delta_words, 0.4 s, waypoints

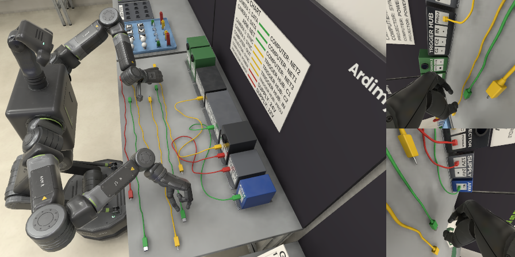R -33 839 325, 17 70 -69, 97 -1 23, 10, tips 15 29 124, 15 64 126, 6 43 74, -10 41 66, -22 39 59. L -198 840 1004, -16 71 69, -98 0 -22, 11, tips 15 -29 124, 15 -65 125, 6 -44 74, -10 -41 66, -21 -39 60. Base. Camera 1777, 0 78 63, 100 0 0

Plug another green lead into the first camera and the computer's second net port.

R left 2 down 45 near 4 tipleft 1 close 1t500500500i500500500m500500500r500500500l500500500 L right 2 down 45 near 2 tipaway 0 close 1t500500500i500500500m500500500r500500500l500500500 B500500500
